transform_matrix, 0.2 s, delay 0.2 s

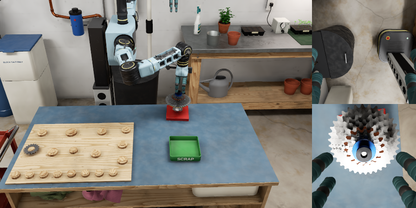R 397 -366 196, -1 0 -100, 18 98 -1, 78, tips 19 -46 131, 19 48 131, -19 48 131, -19 -48 131. L 383 422 398, 0 0 -100, 0 -100 0, 112, tips 19 66 131, 19 -66 131, -19 -66 131, -19 66 131. Base. Camera 262 -1739 1031, 0 82 -57, 100 0 0
right matrix: -0.984 0.178 -0.009 0.397 0.178 0.984 -0.004 -0.366 0.008 -0.005 -1.000 0.196; gripper: 0.078; thumb: 0.019 -0.046 0.131; index: 0.019 0.048 0.131; middle: -0.019 0.048 0.131; ring: -0.019 -0.048 0.131
left matrix: 1.000 0.001 -0.002 0.383 0.001 -1.000 -0.001 0.422 -0.002 0.001 -1.000 0.398; gripper: 0.112; thumb: 0.019 0.066 0.131; index: 0.019 -0.066 0.131; middle: -0.019 -0.066 0.131; ring: -0.019 0.066 0.131
base: 0.000 0.000 0.000

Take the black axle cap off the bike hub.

right matrix: -0.983 0.185 0.000 0.403 0.185 0.983 -0.004 -0.367 -0.001 -0.004 -1.000 0.184; gripper: 0.048; thumb: 0.019 -0.032 0.131; index: 0.019 0.034 0.131; middle: -0.019 0.034 0.131; ring: -0.019 -0.034 0.131
left matrix: 1.000 0.001 -0.001 0.382 0.001 -1.000 -0.001 0.422 -0.001 0.001 -1.000 0.398
